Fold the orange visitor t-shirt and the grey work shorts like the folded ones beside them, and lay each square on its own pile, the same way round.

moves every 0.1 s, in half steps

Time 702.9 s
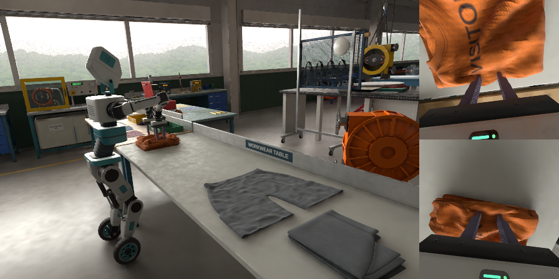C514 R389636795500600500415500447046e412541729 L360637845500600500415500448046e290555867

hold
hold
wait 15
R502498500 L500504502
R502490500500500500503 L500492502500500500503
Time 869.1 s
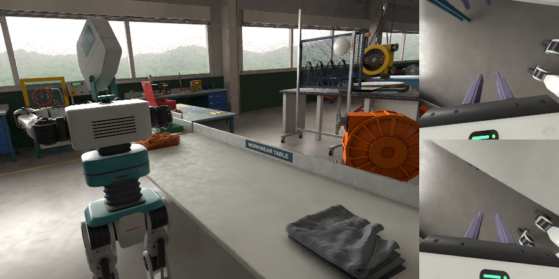C514 R341602671481597515577524441036e423566645 L313602634481597515577524441036e274539567

B574500500
B574500500
B573500500
B572500500
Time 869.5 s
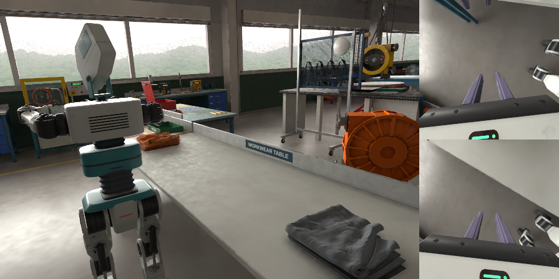C514 R325602699481597515577524441036e408566674 L297602663481597515577524441036e259539596

B570500500
B569500500
B567500499
B564500499
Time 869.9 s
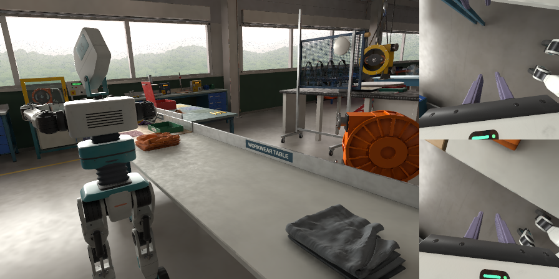C514 R311602726482597515577524441036e393566700 L283602689481597515577524441036e244539623

B562500500
B559500500
B556500500
B553500500
